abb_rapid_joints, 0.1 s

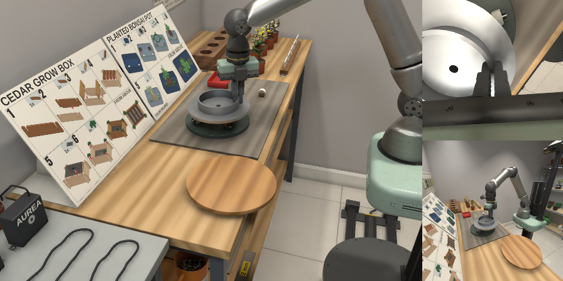R joints 22 28 47 95 -22 67 -90, 538 108 106, -1 -1 -100, -87 -50 2, 5. Torso joints 418. Base. Camera 257 1136 636, 28 -80 -53, -95 -33 -2
MoveAbsJ [22.3,28.0,46.8,95.4,-22.0,67.1,-89.8], vmax, fine, tool0;
g_MoveTo 4.7;
Set_torso [418.4];
Set_base [0.0,0.0,0.0];

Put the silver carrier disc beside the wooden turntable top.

MoveAbsJ [18.0,26.4,47.7,97.4,-21.1,65.8,-84.4], vmax, fine, tool0;
g_MoveTo 0.2;
